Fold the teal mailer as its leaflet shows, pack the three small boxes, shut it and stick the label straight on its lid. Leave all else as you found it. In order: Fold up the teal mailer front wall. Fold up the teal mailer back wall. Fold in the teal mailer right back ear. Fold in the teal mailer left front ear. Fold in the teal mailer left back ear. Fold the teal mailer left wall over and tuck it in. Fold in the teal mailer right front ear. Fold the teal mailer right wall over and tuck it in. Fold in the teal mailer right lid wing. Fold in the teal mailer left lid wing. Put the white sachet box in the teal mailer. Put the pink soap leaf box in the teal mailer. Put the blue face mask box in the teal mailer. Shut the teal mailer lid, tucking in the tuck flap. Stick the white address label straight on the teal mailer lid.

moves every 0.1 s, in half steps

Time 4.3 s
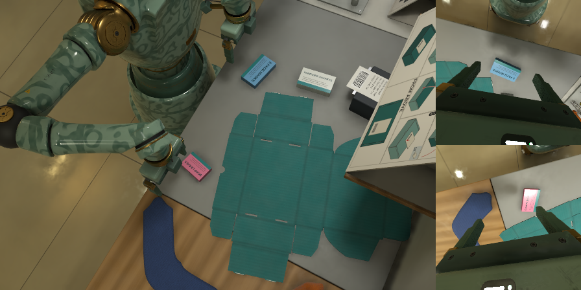C567 R447759338501600500547500588110e375696345 L491760433500600500549500587110e541704486

hold
B500498501
B499494502
B499489504
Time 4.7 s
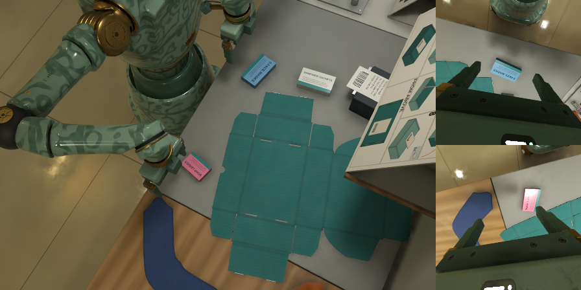C567 R447759337500600500547500588110e374696344 L491760432500600500548500588110e540704485

R498500498 B498482507
B498476509
B497471511
L498498500 B497466513
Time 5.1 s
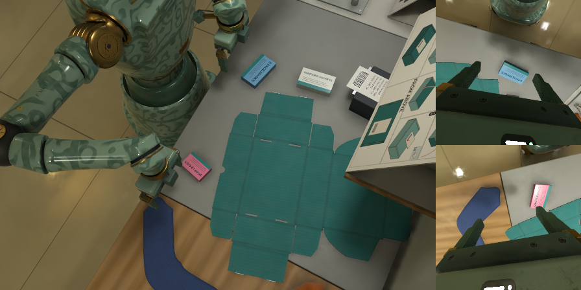C567 R445759329500600500545500590110e372696335 L486760425500600500546500589110e535705480

B497462514
B496457516
B496454517
B496451519
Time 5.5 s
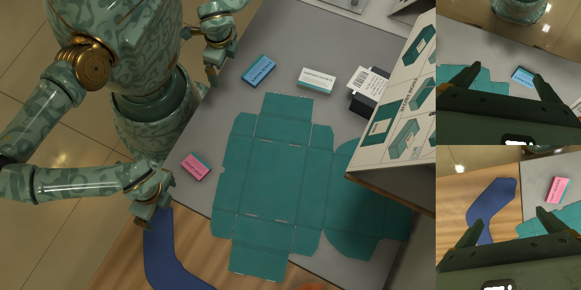C567 R441759315501600500540500592110e369696318 L478760413500600500541500591110e525704471

B496449519
B495447520
B495446520
B495445520
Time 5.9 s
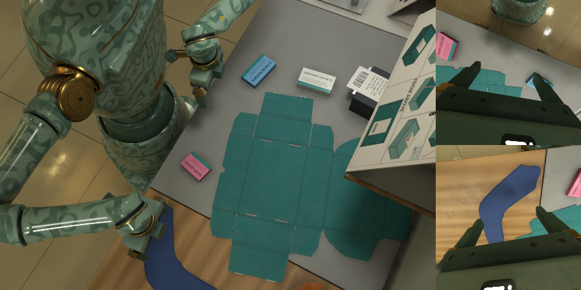C567 R439759297501600500535500594110e366696297 L470760398500600500536500593110e513704459

B496445520
B496447520
B496449519
B496451518
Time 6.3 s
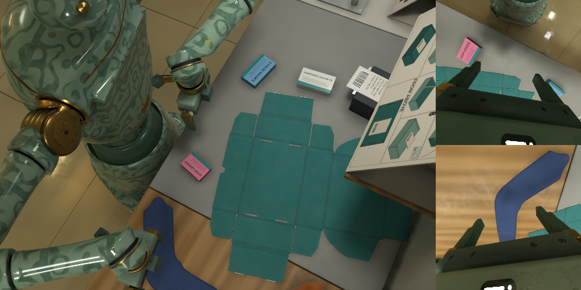C567 R437759280501600500529500596110e365696275 L462760382500600500531500595110e501704445

B496454517
B496458516
B496463515
B497467513
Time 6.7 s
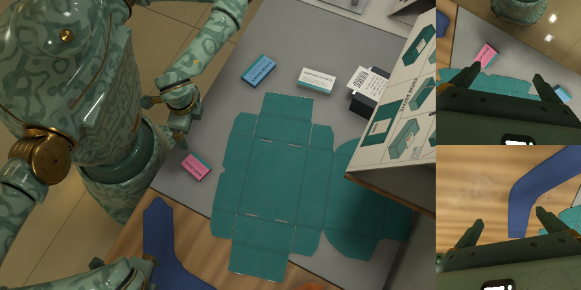C567 R437759268501600500525500597110e365696257 L457760371500600500526500596110e493704434

B498472510
B498477508
B498483506
B499489505
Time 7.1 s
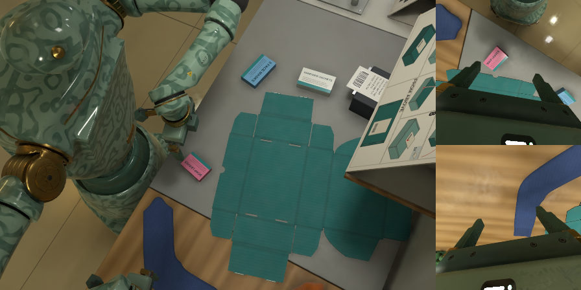C567 R436759259501600500523500597110e365696247 L454760363500600500524500597110e488704427

B499495502
hold
hold
hold
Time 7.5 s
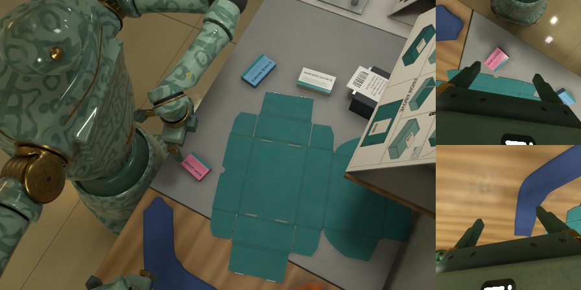C567 R436759259501600500522500597110e365696246 L454760362500600500524500597110e488704426

hold
R525502523500500500486 L504500502500512500460
R548504547 L509502505500524500460
R565508557e597678487 L515504504500530500460
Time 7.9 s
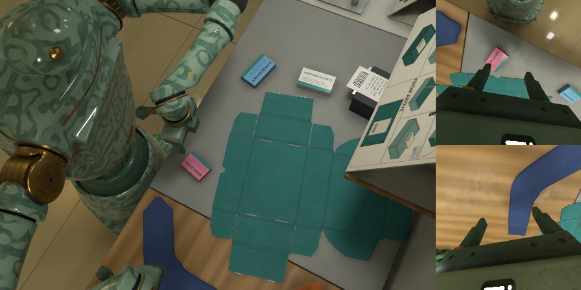C567 R443760265501600500523499597096e371708244 L455760363500600500534500594070e488706427

R575508560e615640505 L517504504500534500460
R584504567498498498500 L513504507500538500460
R581506571498498498500 L515506508500538500465
R578506570e603518522 L515506506500536500500
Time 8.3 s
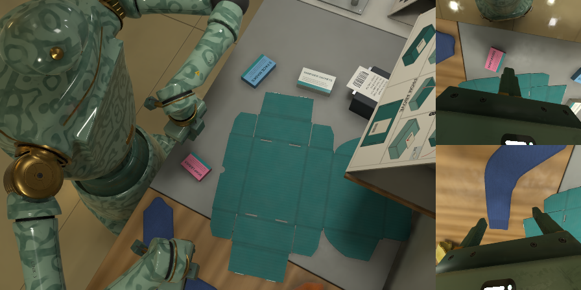C567 R460761279501600500522500597096e396730246 L459761364499600500559501581000e488710429

R578506568500500498500e595502525 L515504504500536500500
R578506566500500496500e592502532 L513504505500536500500e501526506
R578506568e589510540 L513504505500536498500e499526506
R578508568e588514548 L515506506500538498500e499524506
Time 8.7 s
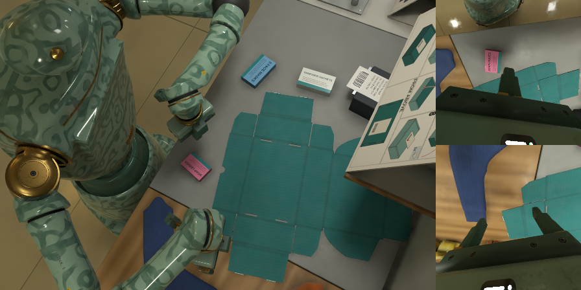C567 R477763293502600499522500598096e416731253 L462762365500600500578500562000e488716431

R578508568500500498500e585514555 L515504506500538500500e499522508
R578508568500500496500e579506557 L515504506500536500500e499522508
R578506566e571498558 L515504504500536500500e499520506
R578506566 L513504505500536500500e497520506
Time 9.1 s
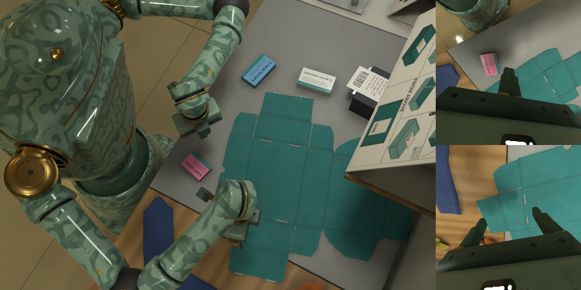C567 R493764308503600499522501598096e434731265 L465763366500600500592500539000e488720433

R578508566 L513504507500536500500e497522506
R580508567500500496500 L515504506500536500500e497522506
R578506566 L515504506500538500500e496522504
R565506555502502496500 L513504505500538500500
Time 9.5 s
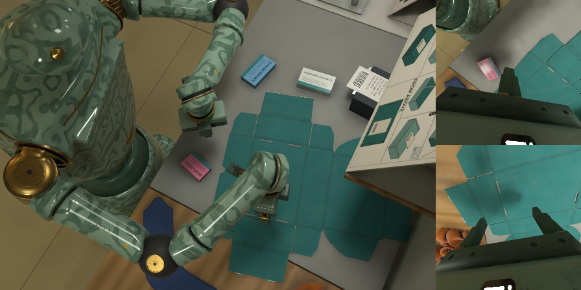C567 R510765322504600498522501598096e448731283 L469764367499600500599501512000e487725435

R549506543 L513504505500536498500
R529504523 L515504504500536498500
L513504507500536500500
L511504505500530500500
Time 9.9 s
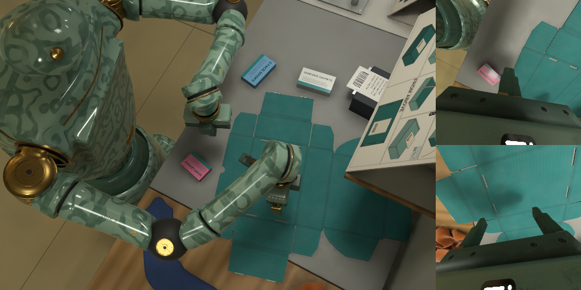C567 R515766326504600499523500597096e452731291 L472765368500600500599500485000e487729436

L508502503500522500500e496516500
R498500500 L504500502500512500500
L500500500
hold
hold
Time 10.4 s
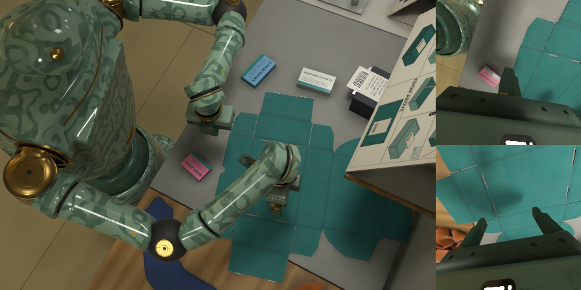C567 R515766326505600499523500597096e452732291 L473766368500600500598500478000e486731436

hold
hold
L498498500
hold
L498498500
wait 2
R498520502 L500520500
R498542502 L500544500
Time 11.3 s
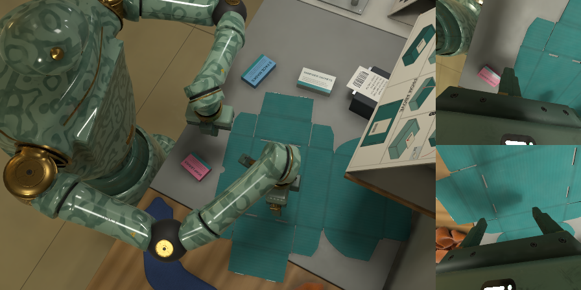C567 R515768326505600499523500597096e452733291 L473767368500600499598500478000e486732436

R498558502 L502560502502502500500
R496562504500498498500 L504564502e476562503
R496556504 L502558500
R496542502 L500544500
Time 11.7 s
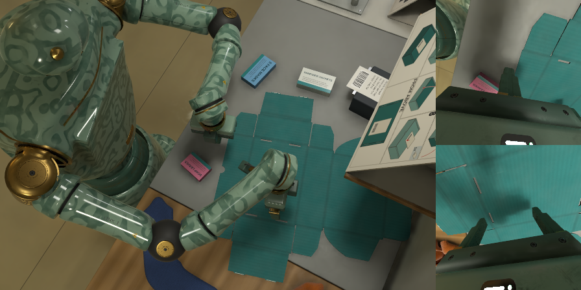C567 R514781327505600499522500598096e449741293 L473780368500600500597500477000e481744437

R498522500 L500524500
hold
hold
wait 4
R498496500
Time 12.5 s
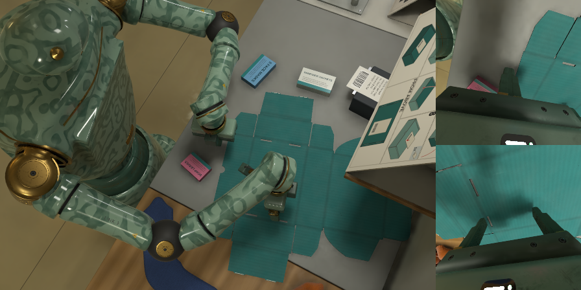C567 R514784327505600499522500597096e449742293 L474783368500600500597500477000e480746437

hold
hold
hold
R500512502 L502512500
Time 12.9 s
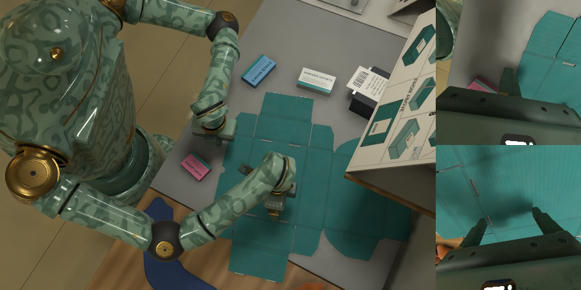C567 R514783327505600499522500597096e449742293 L474783368500600500597500477000e480746437

R500524502 L502524500
R498528502 L500528500
R498522500 L500522500
R498512500 L500512500
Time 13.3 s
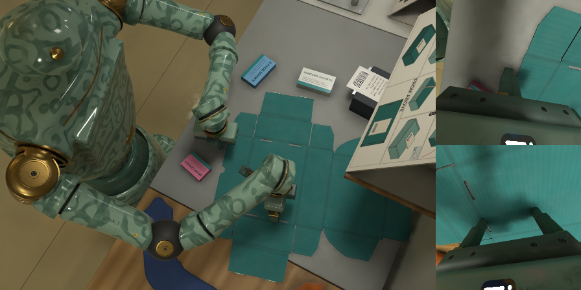C567 R514788327505600500522499597096e448745294 L474788368500600500597500477000e478751438

hold
hold
R500518500 L506500499
R500526500496500500500 L512500499e498506498
R500528498 L516500496e498506496
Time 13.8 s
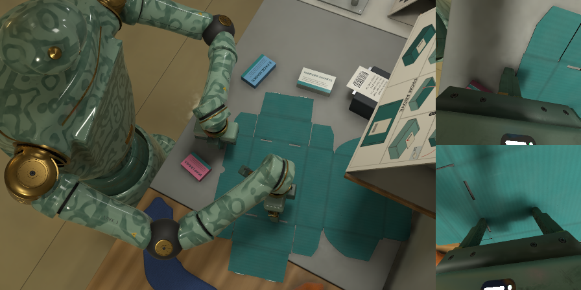C567 R514788327506600499522499597096e448745294 L475788368500600500597500477000e477751437

L516500496e500502496
hold
L506500499
hold
hold
